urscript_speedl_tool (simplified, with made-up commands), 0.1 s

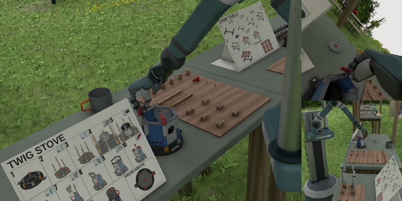R -93 607 1035, -7 100 5, -86 -8 50, 3, tips 14 36 124, 21 52 125, 4 56 125. Base. Camera 737, -5 49 87, 100 10 0

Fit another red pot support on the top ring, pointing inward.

speedl(in_tool([0.000, 0.000, 0.000, 0.00, 0.00, 0.00]), a=5)
rq_move(236)
set_thumb([-0.001, -0.025, 0.003])
set_index([0.001, 0.031, 0.003])
set_middle([-0.005, 0.021, 0.002])
set_base([0.000, 0.000, 0.00])
